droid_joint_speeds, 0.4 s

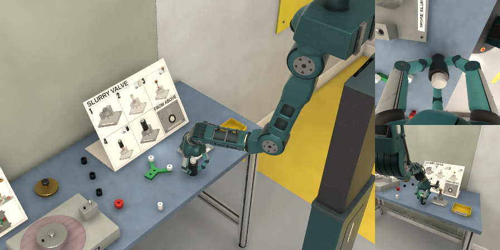R joints -15 5 77 -31 -54 -127, 452 53 32, 0 0 -100, -90 44 0, 30, tips 0 -21 151, 22 13 152, -20 11 152. Torso joints 835. Base. Camera -453 1200 1497, 48 -59 -65, -78 -63 0

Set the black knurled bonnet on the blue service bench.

[0.00, 0.00, 0.00, 0.00, 0.00, 0.00, 0.76, 0.000, -0.076, 0.037, 0.101, 0.054, 0.070, -0.102, 0.051, 0.073, 0.000, 0.000, 0.000, 0.000]
